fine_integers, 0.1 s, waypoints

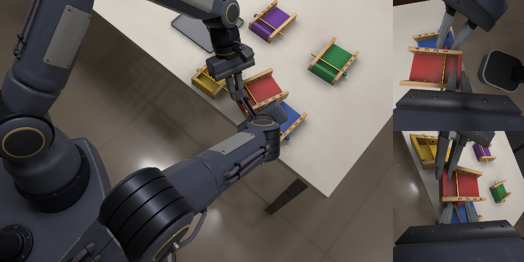R 579 248 881, 26 61 -75, 82 27 50, 29. L 525 310 883, 15 -49 -86, -95 -31 1, 9. Camera 380 -94 1639, 3 39 -92, 99 -15 -3
57947,24772,88076,-14971,-24089,-10614,2900,52460,31045,88342,22296,-16163,6074,946

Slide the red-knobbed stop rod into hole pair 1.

57846,24117,88640,-15070,-24047,-10661,2884,52451,31046,88396,22389,-16075,6131,0
